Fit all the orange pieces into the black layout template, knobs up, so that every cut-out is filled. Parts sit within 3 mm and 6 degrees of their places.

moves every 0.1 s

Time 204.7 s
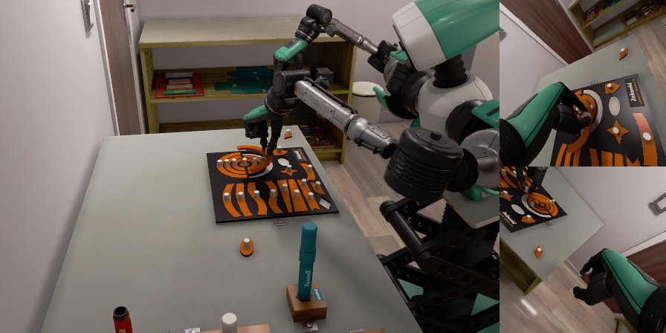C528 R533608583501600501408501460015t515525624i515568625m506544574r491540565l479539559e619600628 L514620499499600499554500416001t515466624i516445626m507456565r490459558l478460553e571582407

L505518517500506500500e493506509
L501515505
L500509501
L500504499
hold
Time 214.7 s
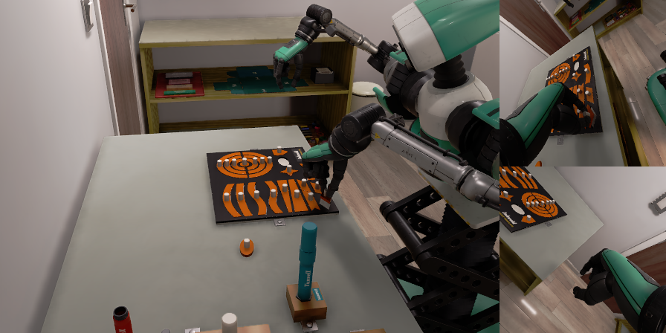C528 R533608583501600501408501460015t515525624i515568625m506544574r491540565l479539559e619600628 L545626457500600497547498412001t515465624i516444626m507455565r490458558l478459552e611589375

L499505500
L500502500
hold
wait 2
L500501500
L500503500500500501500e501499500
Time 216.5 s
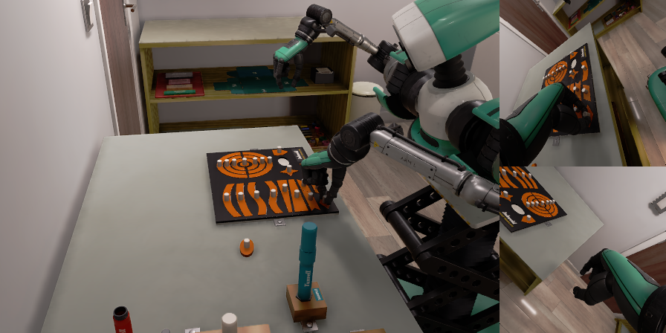C528 R533608583501600501408501460015t515525624i515568625m506544574r491540565l479539559e619600628 L545630457499600497546498411002t515466624i516443626m507455564r490458558l478459552e611590375

Lt500501500i500498500
Lt500502500i500498500
Lt500503500i499497500
Lt500508500i499491499m500501503r500500502l500501502
Li499490499m500501505r500501504l501502503
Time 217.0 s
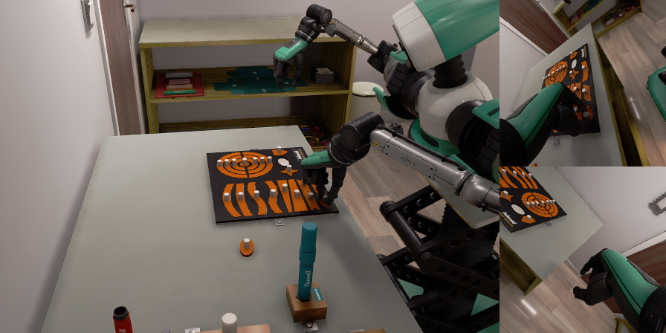C528 R533608583501600501408501460015t515525624i515568625m506544574r491540565l479539559e619600628 L545629457499600497546498411008t515470624i515439626m507456565r490458558l478459552e611590375

Lt501504500m500500504l501503503
Li500497500m500499504r500500504l501501504
L500495499m500499503r500499503
L499486498500499500500r500500502l500499503
L490480491500496500500m499500502r500500502l500500502
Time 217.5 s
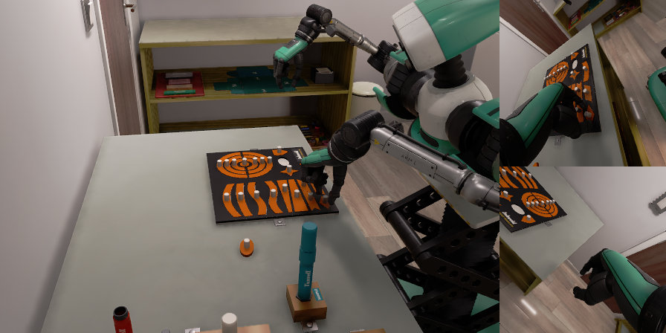C528 R533608583501600501408501460015t515525624i515568625m506544574r491540565l479539559e619600628 L544627457499600497547498412016t515475624i515431625m507455571r490459564l479461558e611589375

L476481479501491500500
L463488468501486500500m500500502
L456494461501484500500m500500501r500501501
L454498460500483500500m500501501e493498502
L454499459500483500500m500501501e492495503
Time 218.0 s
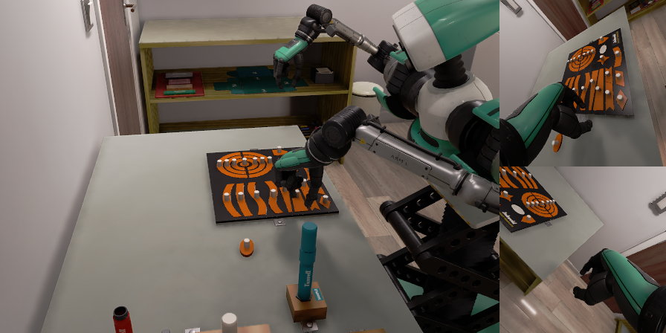C528 R533608583501600501408501460015t515525624i515568625m506544574r491540565l479539559e619600628 L527622442500600499565499424016t515475624i515431625m506456573r490460566l479461559e609588376

L454499460500483501500
L454499460500483501500
L459502464500485501500
L465504469500487501500
L476506479500491501500
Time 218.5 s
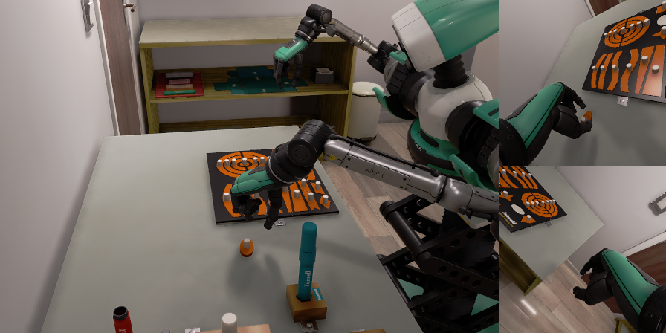C528 R533608583501600501408501460015t515525624i515568625m506544574r491540565l479539559e619600628 L506622423500600499583500444016t515475624i515432625m506457574r490460566l479461559e603588378

L486507488500494501500
L494506495
hold
L500502500
hold
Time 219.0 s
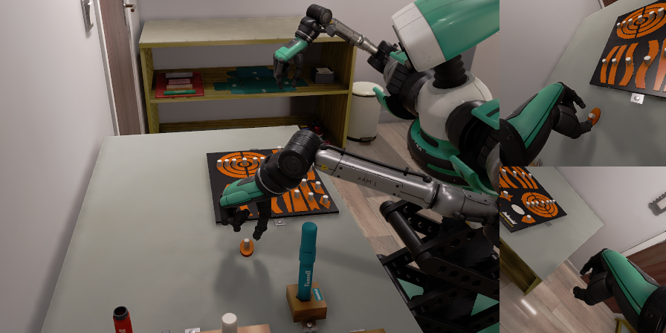C528 R533608583501600501408501460015t515525624i515568625m506544574r491540565l479539559e619600628 L502624420499600499586500448016t515475624i515432625m506457574r490460566l479461559e601588379

L501501500
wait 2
L500500500
hold
L500501500t500497500i500502500
L500507501t500495500i500505500
L499513501
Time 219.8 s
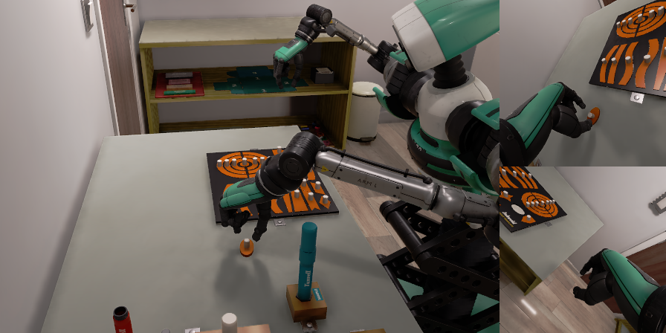C528 R533608583501600501408501460015t515525624i515568625m506544574r491540565l479539559e619600628 L502626420499600499586501448012t515472624i515433625m506457574r490460566l479461559e601589379

L500514501t500495500i500505500
L500510500t499496500i500505500
L500506500t499496500i500505500
L500502500t500496500i501505500
Lt500495500i501505500
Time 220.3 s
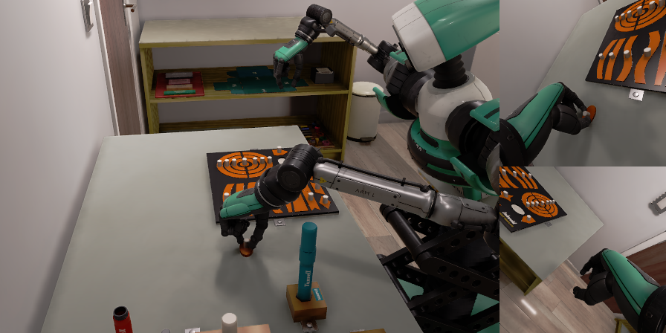C528 R533608583501600501408501460015t515525624i515568625m506544574r491540565l479539559e619600628 L502631420499600499586500448003t515466624i516440626m506457574r490460566l479461559e601590379

Lt500495500i500506500
Lt500496499i500504499
Lt501493497i501508497m500500497r500500497l501499498
hold
Lt501490497i502510497m500500497r500500497l501500497
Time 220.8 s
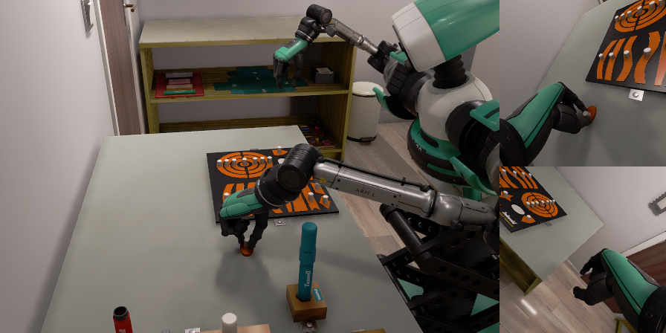C528 R533608583501600501408501460015t515525624i515568625m506544574r491540565l479539559e619600628 L502631420499600499586500448000t515465624i516443626m506456572r490460564l479460558e601590379

Lm500500497r500500497l500500498
Lm500500497l500500498
Lm500500497r500500497l500500498
hold
Lm500500497r500499498l500499498
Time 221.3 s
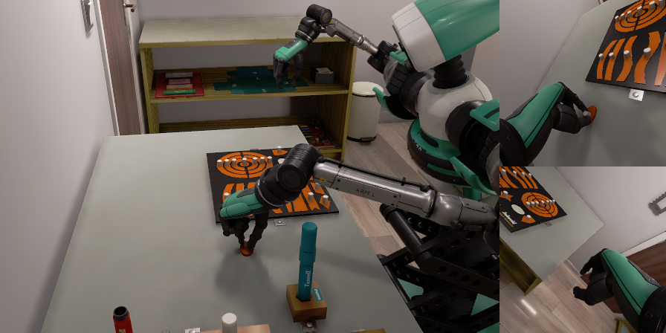C528 R533608583501600501408501460015t515525624i515568625m506544574r491540565l479539559e619600628 L502631420499600499586501448000t515464624i516443626m506456568r490460560l479460554e601590379

L500495500
L500485500e500492501
L503476509m500499498r500499498l500499499
L508472525500498500500
L512477542500497500500
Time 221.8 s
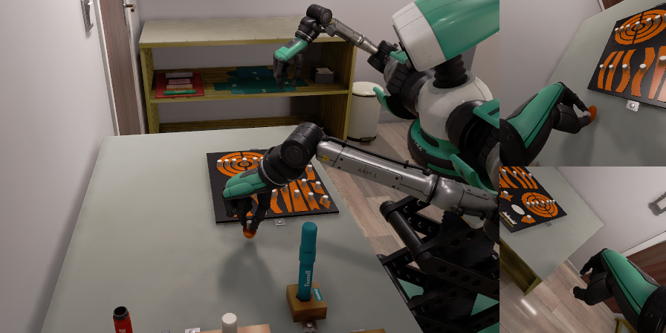C528 R533608583501600501408501460015t515525624i515568625m506544574r491540565l479539559e619600628 L504621426499600499586501450000t515464624i516443626m506455564r490459558l478459552e601587379

L514486553500497501500
L516494558500497501500e489491507
L517498559500496501500e487489509
L517499559500496500500e483487512
L517500560501496500500e478487517
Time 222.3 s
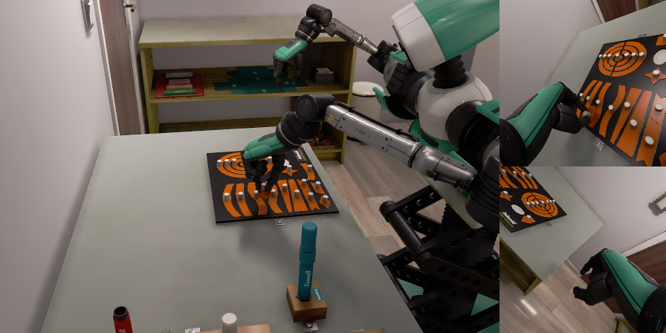C528 R533608583501600501408501460015t515525624i515568625m506544574r491540565l479539559e619600628 L512619455497600499589502455000t515464624i516443626m506455564r490459557l478459552e595582383

L517501559501497501500e477487519
L516499559500497501500
L517499559500496501500
L517499559500496501500
L516500559501496501500e472484537
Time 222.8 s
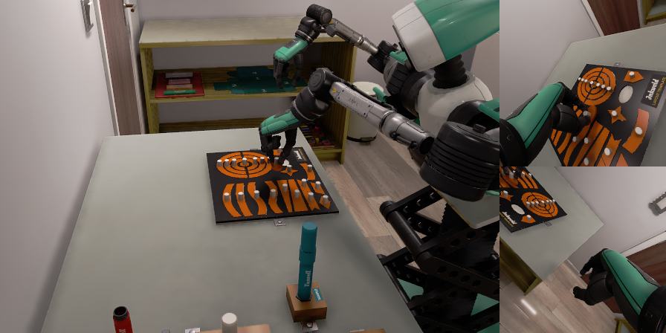C528 R533608583501600501408501460015t515525624i515568625m506544574r491540565l479539559e619600628 L520619485496600499592503461000t515464624i516443626m506455564r490459557l478459552e582575396

L516501558500496501500e473484540
L514506551500497501500e477487539
L511513539500498500500
L507516523501498500500
L503515510
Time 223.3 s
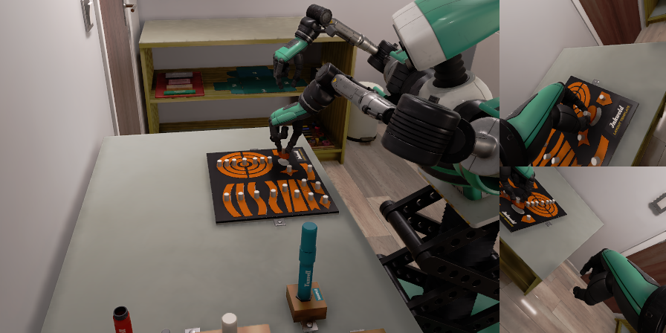C528 R533608583501600501408501460015t515525624i515568625m506544574r491540565l479539559e619600628 L525624505495600499594504465000t515464624i516443626m506455564r490459557l478459552e571571413

L501510502
L501505500
L501502500
L500501500t502491498r500499500
hold
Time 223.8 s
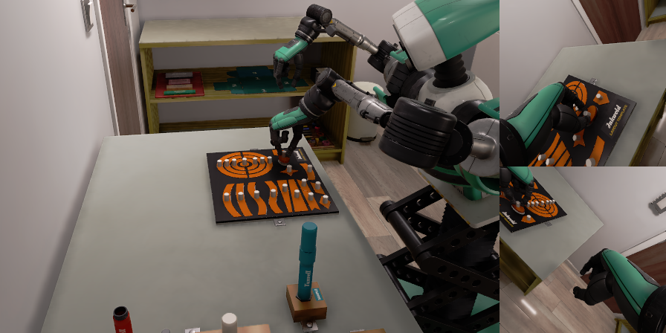C528 R533608583501600501408501460015t515525624i515568625m506544574r491540565l479539559e619600628 L525626505495600499594505465000t515464625i516443626m506455564r490458557l478459552e570572413

hold
hold
L500501499
L500503499500499501500
L500504500501499501500
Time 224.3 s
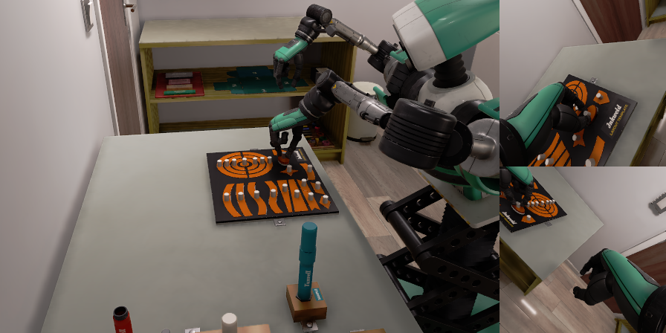C528 R533608583501600501408501460015t515525624i515568625m506544574r491540565l479539559e619600628 L525627505494600499594505466000t516464625i516443626m506455564r490458557l478459552e570572413

L500504500
L500503500
L500504500
L500503500
L500503500
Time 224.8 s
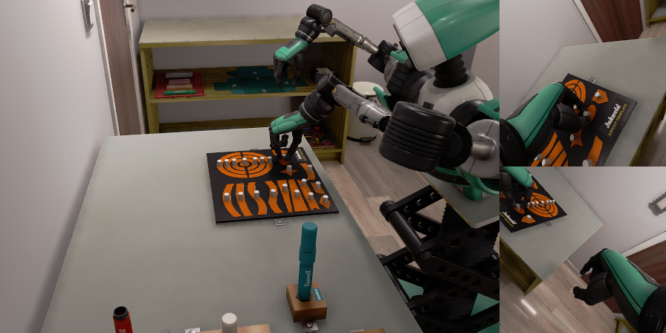C528 R533608583501600501408501460015t515525624i515568625m506544574r491540565l479539559e619600628 L525629505494600500594506466000t516465625i517443626m506455564r490458557l478459552e570573413

L500500500
hold
hold
hold
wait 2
L500498500t501494498i501506498
